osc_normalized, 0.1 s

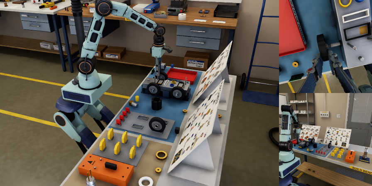R 415 227 97, 0 0 -100, 0 -100 0, 18. Base. Camera 877 -1221 848, -33 79 -51, 93 37 -3

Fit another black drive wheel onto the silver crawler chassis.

[0.000, 0.000, 0.000, 0.000, 0.000, 0.000, 1.00, 0.000, 0.000, 0.000]
